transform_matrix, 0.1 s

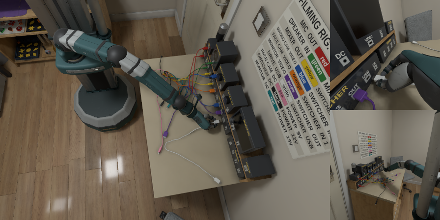R 564 706 36, -6 83 -55, 100 7 0, 5, tips 17 33 124, 17 60 126, 7 45 62. Base. Camera 834 351 996, -37 10 -92, 17 98 4
matrix: -0.045 0.997 -0.060 0.564 0.552 0.074 0.830 0.706 0.832 0.004 -0.554 0.036; gripper: 0.005; thumb: 0.017 0.033 0.124; index: 0.017 0.060 0.126; middle: 0.007 0.045 0.062
base: 0.000 0.000 0.000

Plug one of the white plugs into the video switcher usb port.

matrix: -0.045 0.997 -0.059 0.563 0.552 0.074 0.830 0.706 0.832 0.004 -0.554 0.035; gripper: 0.000; thumb: 0.017 0.047 0.120; index: 0.019 0.045 0.120
